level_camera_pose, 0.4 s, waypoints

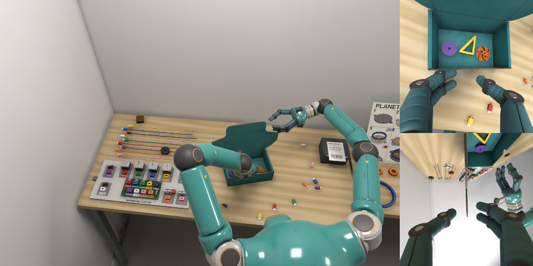R 298 1158 1044, -95 24 -17, 18 0 -98, 36, tips 0 -27 146, 12 26 147, -12 26 146. L 162 1288 854, 15 91 39, 98 -19 8, 36, tips 0 27 146, 12 -26 146, -12 -26 146. Base. Camera 1406, -3 76 65, 100 3 0
R574790511405524483518500402036t500500500i500500500m500500500 L541822464515591539598481508036t500500500i500500500m500500500 B500500500

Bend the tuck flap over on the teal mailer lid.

R574790511404524483518501402036t500500499 L520824474515591538598481508036
